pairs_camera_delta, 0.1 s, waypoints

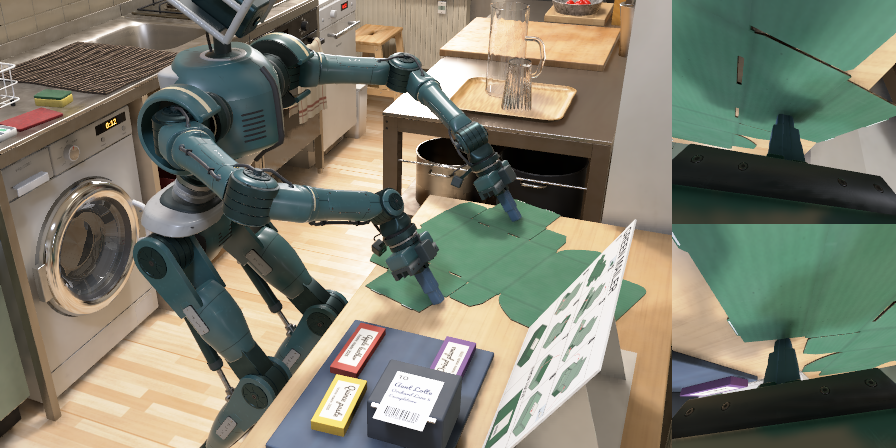R 198 144 1548, 50 86 11, 54 -41 73, 0. L 419 -21 1839, 50 86 10, 54 -41 73, 0. Base. Camera 1682, -2 -88 -47

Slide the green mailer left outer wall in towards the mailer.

R: position x=-12 y=+1 z=+1 rotation rx=+0.4 ry=+2.1 rz=+2.0 | L: position x=-17 y=-1 z=+5 rotation rx=+0.5 ry=+2.4 rz=+2.0 | base forward=+0 left=+0 turn_left=+0.0
